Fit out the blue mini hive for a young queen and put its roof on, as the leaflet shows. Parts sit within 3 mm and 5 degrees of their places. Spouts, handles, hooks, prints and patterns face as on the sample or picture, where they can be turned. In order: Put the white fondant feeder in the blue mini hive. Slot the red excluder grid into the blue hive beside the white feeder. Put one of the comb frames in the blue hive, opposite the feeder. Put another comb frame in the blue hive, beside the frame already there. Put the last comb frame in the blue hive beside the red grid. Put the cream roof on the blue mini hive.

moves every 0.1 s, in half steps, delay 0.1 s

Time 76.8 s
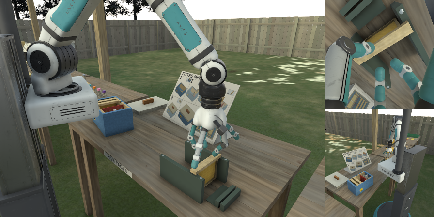C521 R534595399500600501432500573038t500474647i613463629m516522647r485522646l387463629e466457412

hold
hold
hold
R498514500
R496532500
R496540500
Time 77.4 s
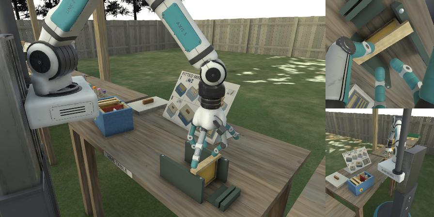C521 R533598399500600501432500573038t500474647i613463629m516522647r485522646l387463629e468459412

R498540500
R498532500
R498520500
R498508500
hold
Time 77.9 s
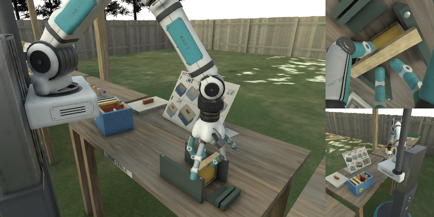C521 R533606399500600501432500573038t500474647i613463629m516522647r485522646l387463629e472463411

hold
Rt500502500m499498500r500499500
Rt500505500m497496500r502496500
Rt500505500m497496500
Rt500505500m496496500r503496500
Rt500505500m496495500r503496500
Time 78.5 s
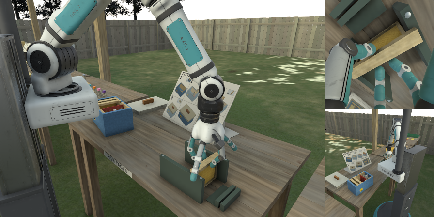C521 R533606399500600501432500573030t500478647i613463629m514518647r486519647l387463629e472463411

Rt500505500m497495500r503496500
Rt500503500m497495500r503496500
Rt500502498m498497498r501499499
Rt500506496i497501503m497495496r502497497l503501503
Rt500507496i494502505r502496497l506502505
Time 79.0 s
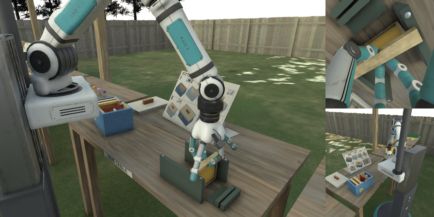C521 R533606399500600501432500573023t500480647i613463629m510515648r489516647l388463629e472463411

Ri494502505l506502505
Ri494502505m498495498l506502505
Ri494502505l506502505
Ri494502505l506502504
Ri494502504r501496499l506502504
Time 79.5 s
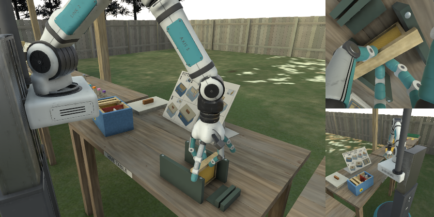C521 R533606399500600501432500573022t500481646i604466636m510515647r489516646l396466636e472463411

R498496500i494502504m499495498l506502504
R498480500l506502504
R498462500i495502503l506502503
R498442500
R498428500
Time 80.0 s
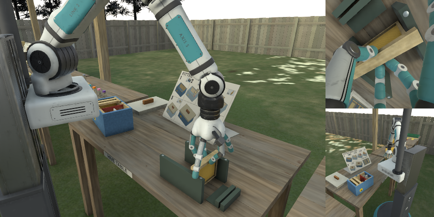C521 R533601399500600501432500573022t500481646i596469642m510515647r489516646l405469642e468459412

R498422500
R498424500
R498424500i499500501r500495498l500500501
R496424502
R487428513
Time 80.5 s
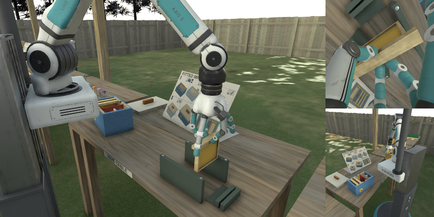C521 R533581399501600500432500573022t500481646i595469643m510515647r489515646l406469643e457450414

R476434526
R458452546i501500499m500494498
R442470565
R433486576500502502500
R431494580500504502500i499500500
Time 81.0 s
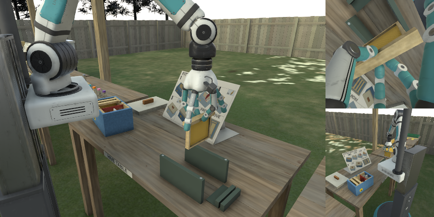C521 R523568411501600500432500574022t500481647i595469643m511515647r489515646l407469643e441442421

R429498580500504500500
R429498580500504500500
R429500580502504500500
R428500582502504500500
R428500582502504502500
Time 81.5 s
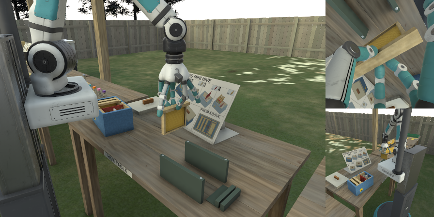C521 R504568433501600500435501576022t500481647i593469643m511515647r489515646l407469643e426438426

R429498580502504502500
R431500580502504500500
R431500580502504500500
R431500580502504502500
R430498582502504502500
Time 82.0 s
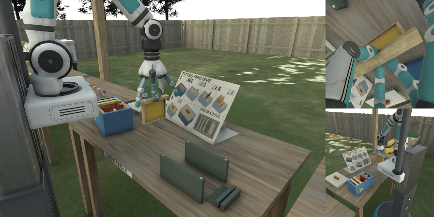C521 R485568456501600499438501579022t500481647i593469643m511515647r489515646l407469643e415437426

R430500582502504500500
R430500582502504500500
R431500580502504502500
R433498580502504502500
R432498582502504502500
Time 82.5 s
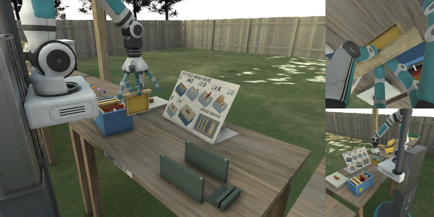C521 R465569478501600499441501581022t500481647i593469643m511515647r489515646l407469643e412437426

R430500582502504502500
R430500582502504502500
R432498582502504500500m500494498r499496498
R430500582502504500500
R430500582502504502500
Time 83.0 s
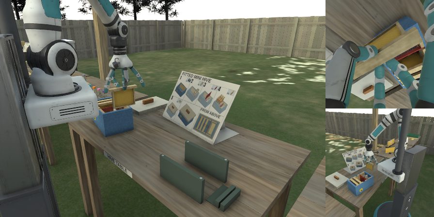C521 R446569500501600499445501583022t500481647i593469643m511515647r489515646l407469643e415437434

R432500582502504502500
R434502580502504502500
R439508575
R444512565502502502500
R459512549
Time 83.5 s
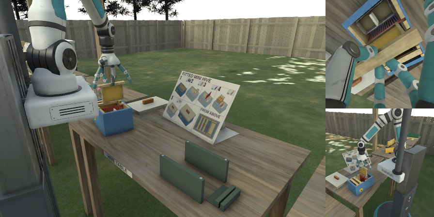C521 R428571521500600499447501585022t500481647i593469643m511515647r489515646l407469643e414440448

R473510532
R489506513
R498500502
R500498498
hold
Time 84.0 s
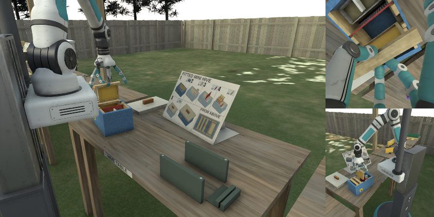C521 R423573528500600500448500585022t500481647i593469643m511515647r489515646l407469643e414442452

hold
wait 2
R502498496
hold
Rt500507497m501494498r498496500
hold
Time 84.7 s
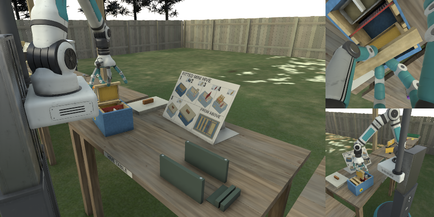C521 R424573527500600500448500585022t500481647i593469643m511515647r489515646l407469643e414442452

hold
R500506498498502498500m500495498r500496499
R500514498494502497500
R500516498496502500500
R500518498
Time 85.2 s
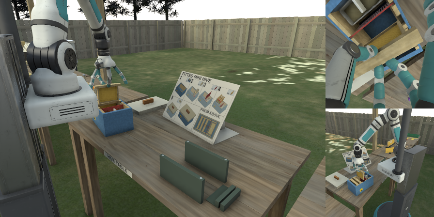C521 R424575527501600497448503586022t500481647i593469643m511514647r488515647l407469643e414443455

R500520496
R500524496
R500540496
R500558498
R500566498r501496498
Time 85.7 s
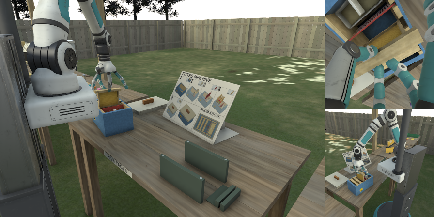C521 R424584527500600497449503586022t500481647i593469643m511514647r488515647l407469643e415446463

R500562498
R498546498
R498530496
R500512496
R500502496
